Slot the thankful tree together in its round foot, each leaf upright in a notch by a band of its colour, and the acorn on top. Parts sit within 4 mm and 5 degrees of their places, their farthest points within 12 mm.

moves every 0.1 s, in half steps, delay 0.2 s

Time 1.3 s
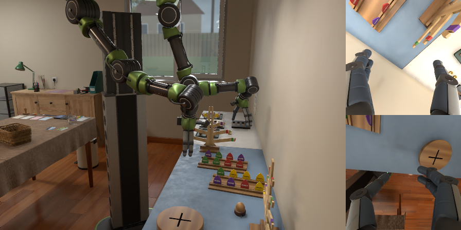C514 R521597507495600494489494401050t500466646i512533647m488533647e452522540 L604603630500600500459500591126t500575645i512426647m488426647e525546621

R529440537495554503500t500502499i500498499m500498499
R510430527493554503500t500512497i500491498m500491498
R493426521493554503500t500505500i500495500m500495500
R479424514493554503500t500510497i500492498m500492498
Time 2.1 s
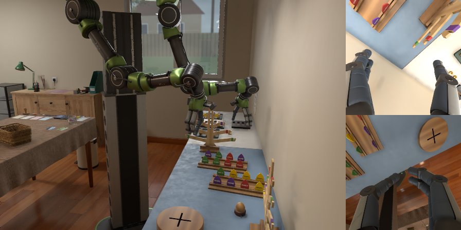C514 R524577514488599492437487424001t500493640i512511643m488511643e445531549 L604603630500600500459500591126t500575645i512426647m488426647e524546621

R494436538495554503500
R510444547493554503500t500490504i500507503m500507503
R525454555493554503500
R535464557493552503500
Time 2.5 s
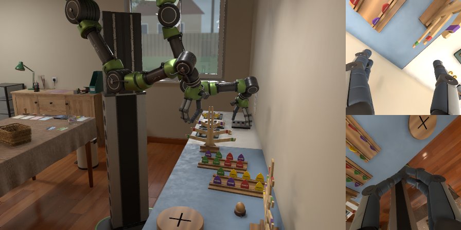C514 R521568518485599493420484442016t500483644i512517646m488517646e443534553 L604603630500600500459500591126t500575645i512426647m488426647e525546621

R541470556495546503500
R545472555496540501500
R540476550498530502500
R534478540
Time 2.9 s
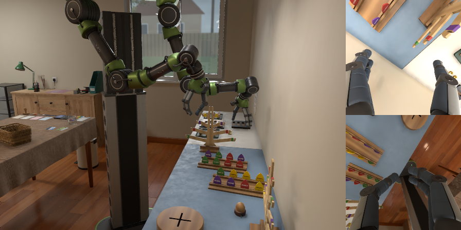C514 R528562527481598495407481469021t500481645i512519647m488519647e447533557 L604603630500600500459500591126t500575645i512426647m488426647e525546621

R520482529
R511490517
hold
hold
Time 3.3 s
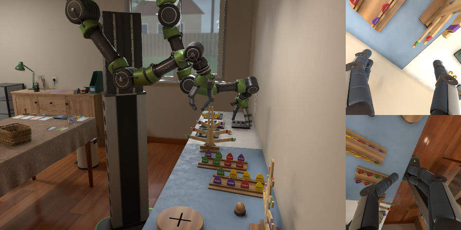C514 R532560532481598496405480476021t500481645i512519647m488519647e450531559 L604603630500600500459500591126t500575645i512426647m488426647e525546621

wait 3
R495496503
R493496503
hold
hold
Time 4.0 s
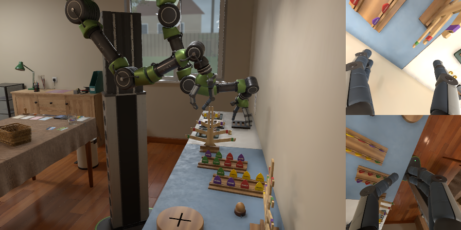C514 R533559533481598496405480476021t500481645i512519647m488519647e450531559 L604603630500600500459500591126t500575645i512426647m488426647e525546621

hold
hold
hold
B500500505
B501499513
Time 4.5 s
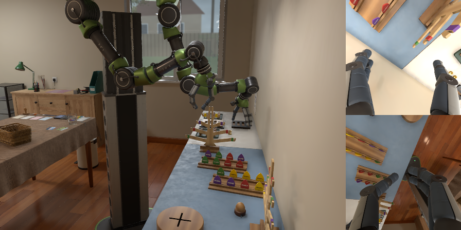C514 R532559533481598496405480476021t500481645i512519647m488519647e450531559 L604603630500600500459500591126t500575645i512426647m488426647e525546621

B502498523
B503498532
B503498541
B503497549
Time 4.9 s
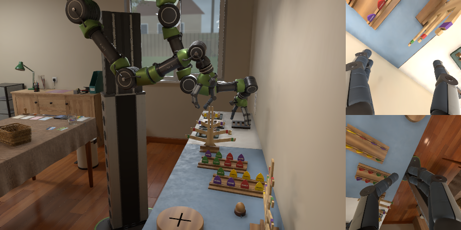C514 R537559537481598495406480471021t500481645i512519647m488519647e453531559 L603603639500600500454500589126t500575645i512426647m488426647e524546625

B504496557
B505496564
B505496570
B505495575
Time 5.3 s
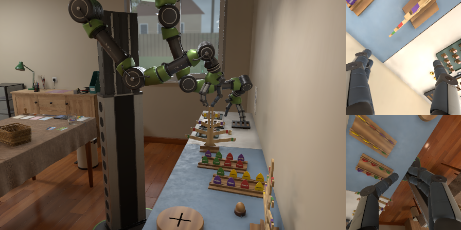C514 R549559554482598491413480454021t500481645i512519647m488519647e462531560 L596603666500600500439500579126t500575645i512426647m488426647e521546636

B506495580
B506495583
B506495585
B506494587
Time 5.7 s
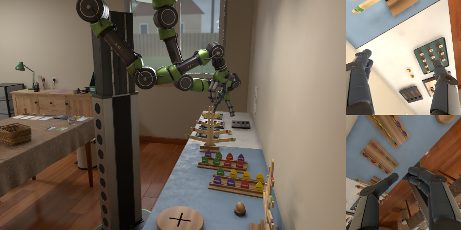C514 R561559578485598487426480436021t500481645i512519647m488519647e474531563 L580603697500600500422500563126t500575645i512426647m488426647e515546651

B507494587
B507495587
B507495584
B506495582
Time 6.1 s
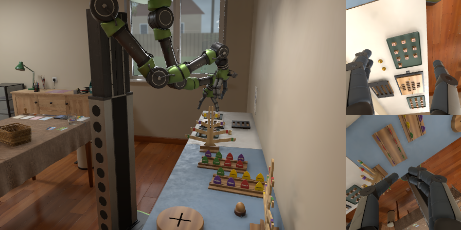C514 R566559602488598484442480421021t500481645i512519647m488519647e486531570 L559603723500600500411500545126t500575645i512426647m488426647e504546665

B506495578
B505496574
B505496568
B504496561
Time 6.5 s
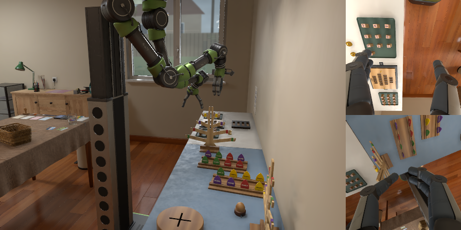C514 R566559628492598482461480410021t500481645i512519647m488519647e495531579 L532603744500600500403500524126t500575645i512426647m488426647e491546676

B504496554
B503497546
B503498538
B502498529
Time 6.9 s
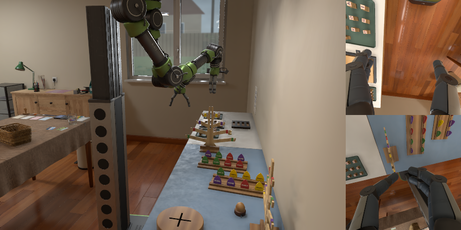C514 R562559646495598481476480405021t500481645i512519647m488519647e500531586 L510603755500600500400500508126t500575645i512426647m488426647e481546681

B502498520
B501499510
hold
hold
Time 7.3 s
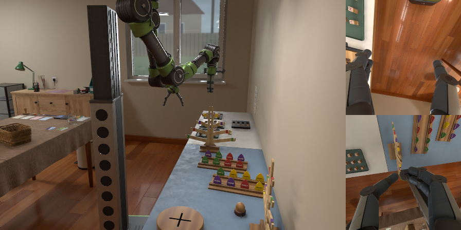C514 R560559653496598481482480404021t500481645i512519647m488519647e502531589 L501603759500600500400500502126t500575645i512426647m488426647e476546683

hold
hold
R499508494
R503522486500502500500
R507544477500504500500
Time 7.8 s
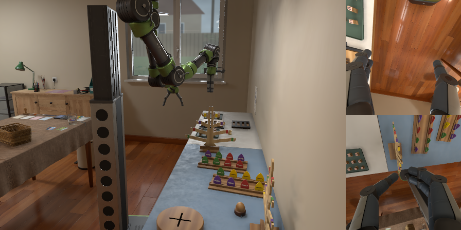C514 R560560652496598481481480404021t500481645i512519647m488519647e501531589 L501603759500600500400500502126t500575645i512426647m488426647e476546683

R508560471500506498500
R506564475
R503558484
R500542492
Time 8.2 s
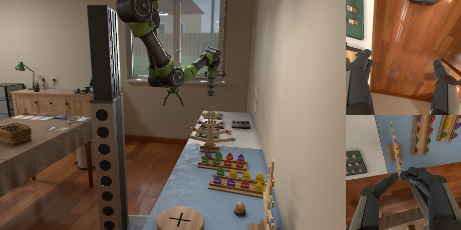C514 R562568649496598481479480404021t500481645i512519647m488519647e500534586 L501603759500600500400500502126t500575645i512426647m488426647e476546683

R499526496500500500500
R498512498
hold
R497502497
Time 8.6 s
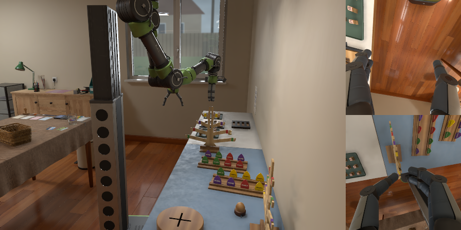C514 R562573649496598481479480404021t500481645i512519647m488519647e499535584 L501603759500600500400500502126t500575645i512426647m488426647e477546683

hold
R497500497
hold
hold
R498508498
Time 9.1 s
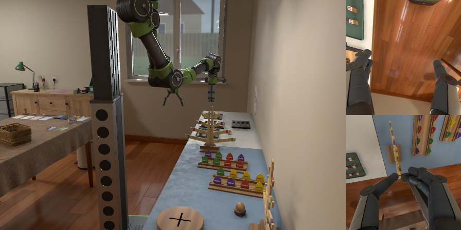C514 R562573648496598481479480404021t500481645i512519647m488519647e499535584 L501603759500600500400500502126t500575645i512426647m488426647e476546683

R497522497
R497546497
R497568497502500498500
R497586497
R497596497
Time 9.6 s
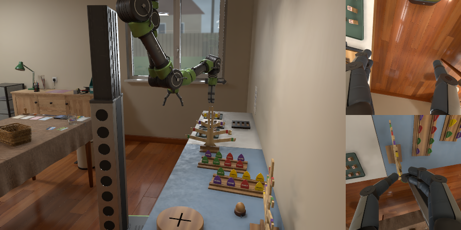C514 R562579648496598481479480404021t500481645i512519647m488519647e498536584 L501603759500600500400500502126t500575645i512426647m488426647e476546683

R497594497
R497586497t500504500i500496500m500496500
R497570497t500505500i500495500m500495500
R497552497i500495500m500495500
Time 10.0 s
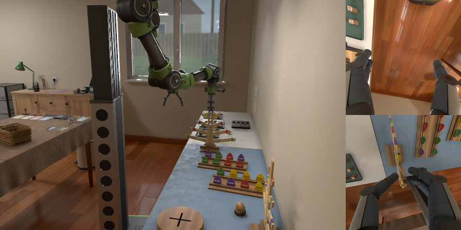C514 R562593648496598481479481404020t500481645i512518647m488518647e497537582 L501603759500600500400500502126t500575645i512426647m488426647e476546683

R497530497t500505500i500495500m500495500
Rt500505500i500495500m500495500
R498504498t500505500i500495500m500495500
Rt500505500i500494500m500494500
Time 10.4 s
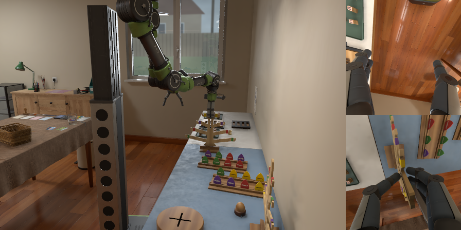C514 R561600648496598482479481404009t500487645i512513647m488513647e497537582 L501603759500600500400500502126t500575645i512426647m488426647e477546683

Rt500502500i500494500m500494500
Rt500506497i500495497m500495497
Rt500519489i500485492m500485492
Rt500530480i500477486m500477486
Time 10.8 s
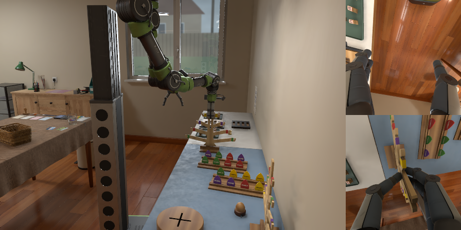C514 R561600648496598482479481404002t500489646i512509647m488509647e497537582 L501603759500600500400500502126t500575645i512426647m488426647e477546683

Rt500531478i500475485m500475485
Rt500530480
Rt500529481i500475486
Rm500475486
R496496499
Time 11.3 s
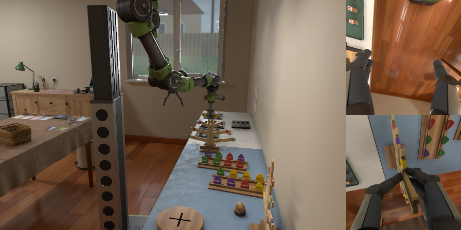C514 R562600648496598482479481404000t500492644i512508646m488508646e497537582 L501603759500600500400500502126t500575645i512426647m488426647e477546683

R496488499
R496476499
R498462500
R498454498
R496452491
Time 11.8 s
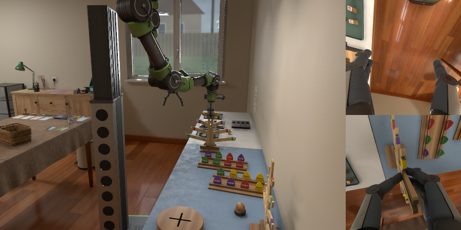C514 R561598648496598482479481404000t500492644i512508646m488508646e497537582 L501603759500600500400500502126t500575645i512426647m488426647e476546683

R495452478
R488456454
R483456429500502500500
R477458399500506500500
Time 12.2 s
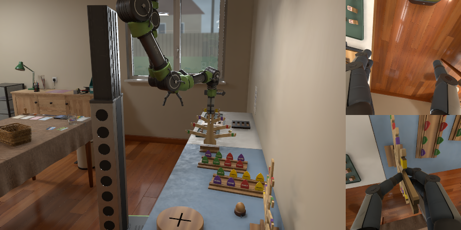C514 R561590645496598482479482404000t500492644i512508646m488508646e496538580 L501603759500600500400500502126t500575645i512426647m488426647e476546683

R472458375498514500500
R470460358498524500500
R467462351498532500500
R466468349498538500500
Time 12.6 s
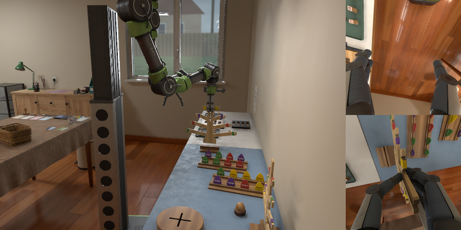C514 R557584627496598482471482406000t500492644i512508646m488508646e489544570 L501603759500600500400500502126t500575645i512426647m488426647e476546683

R464472347496540499500
R464476347496542499500
R465480345496544499500
R463486344496544499500
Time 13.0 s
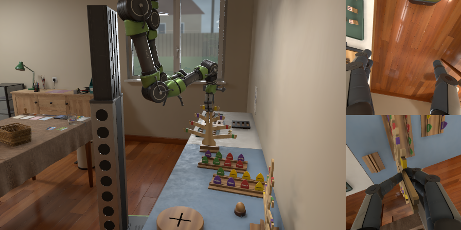C514 R553580606493598483455481413000t500492644i512508646m488508646e478548559 L501603759500600500400500502126t500575645i512426647m488426647e477546683

R463490344496544499500
R461494344496544499500t500528482i500474485
R460496346496544499500
R458500345496544499500
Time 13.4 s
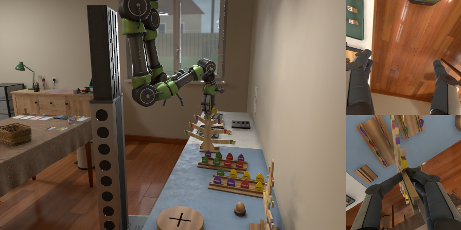C514 R548578583489598484436481426000t500492644i512508646m488508646e466550551 L501603759500600500400500502126t500575645i512426647m488426647e477546683

R458504347494542499500
R456508347494542499500
R456510347494542499500
R454510346496544499500
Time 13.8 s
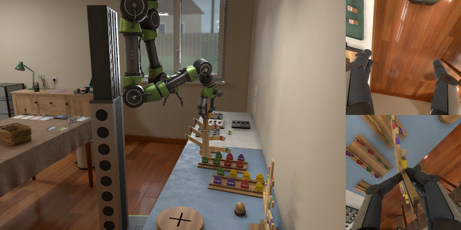C514 R542578559486598485420480443000t500492644i512508646m488508646e455550548 L501603759500600500400500502126t500575645i512426647m488426647e477546683

R454510346496544499500
R452510346497544497500
R450510348497544497500
R450508348495544497500
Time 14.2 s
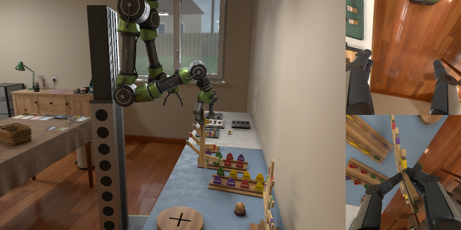C514 R535580533483598488408480466000t500492644i512508646m488508646e448549551 L501603759500600500400500502126t500575645i512426647m488426647e477546683

R448508347494544499500
R450506346494542499500
R450506346496542499500
R448504345496542499500
